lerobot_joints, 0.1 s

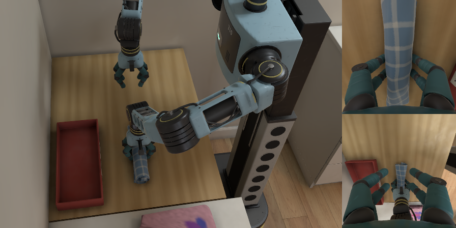R joints 106 28 -113 110 98 -71 -101, 409 -67 229, 0 0 -100, -100 2 0, 42, tips 18 -29 131, 19 29 131, -19 30 131, -19 -29 131. L joints 81 23 -125 95 -104 53 77, 402 94 21, 0 0 -100, 100 -2 0, 42, tips 19 29 131, 19 -29 131, -19 -30 131, -19 30 132. Torso joints 758. Base. Camera 493 927 1230, -15 -63 -76, -98 17 5
{"right_j1.pos": 105.7, "right_j2.pos": 28.5, "right_j3.pos": -112.8, "right_j4.pos": 110.3, "right_j5.pos": 98.1, "right_j6.pos": -71.2, "right_j7.pos": -101.1, "right_grip.pos": 38, "right_thumb_x.pos": 18.5, "right_thumb_y.pos": -29.3, "right_thumb_z.pos": 131.1, "right_index_x.pos": 18.6, "right_index_y.pos": 29.2, "right_index_z.pos": 131.2, "right_middle_x.pos": -18.6, "right_middle_y.pos": 29.6, "right_middle_z.pos": 131.1, "right_ring_x.pos": -18.6, "right_ring_y.pos": -29.1, "right_ring_z.pos": 131.2, "left_j1.pos": 81.4, "left_j2.pos": 23.2, "left_j3.pos": -125.0, "left_j4.pos": 94.7, "left_j5.pos": -103.6, "left_j6.pos": 53.0, "left_j7.pos": 77.3, "left_grip.pos": 38, "left_thumb_x.pos": 18.7, "left_thumb_y.pos": 28.9, "left_thumb_z.pos": 131.1, "left_index_x.pos": 18.6, "left_index_y.pos": -29.4, "left_index_z.pos": 131.4, "left_middle_x.pos": -18.6, "left_middle_y.pos": -29.6, "left_middle_z.pos": 131.3, "left_ring_x.pos": -18.6, "left_ring_y.pos": 30.4, "left_ring_z.pos": 131.5, "t1.pos": 757.9, "forward.pos": 0.0, "left.pos": 0.0, "turn_left.pos": 0.0}

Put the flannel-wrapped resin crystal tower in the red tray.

{"right_j1.pos": 105.7, "right_j2.pos": 28.5, "right_j3.pos": -112.8, "right_j4.pos": 110.3, "right_j5.pos": 98.1, "right_j6.pos": -71.2, "right_j7.pos": -101.0, "right_grip.pos": 38, "right_thumb_x.pos": 18.5, "right_thumb_y.pos": -29.3, "right_thumb_z.pos": 131.1, "right_index_x.pos": 18.6, "right_index_y.pos": 29.2, "right_index_z.pos": 131.2, "right_middle_x.pos": -18.6, "right_middle_y.pos": 29.5, "right_middle_z.pos": 131.1, "right_ring_x.pos": -18.6, "right_ring_y.pos": -29.7, "right_ring_z.pos": 131.2, "left_j1.pos": 81.5, "left_j2.pos": 23.3, "left_j3.pos": -124.9, "left_j4.pos": 94.8, "left_j5.pos": -103.6, "left_j6.pos": 53.1, "left_j7.pos": 77.3, "left_grip.pos": 33, "left_thumb_x.pos": 18.7, "left_thumb_y.pos": 25.5, "left_thumb_z.pos": 130.6, "left_index_x.pos": 18.6, "left_index_y.pos": -25.4, "left_index_z.pos": 130.8, "left_middle_x.pos": -18.6, "left_middle_y.pos": -25.5, "left_middle_z.pos": 130.8, "left_ring_x.pos": -18.6, "left_ring_y.pos": 26.2, "left_ring_z.pos": 130.9, "t1.pos": 757.9, "forward.pos": 0.0, "left.pos": 0.0, "turn_left.pos": 0.0}
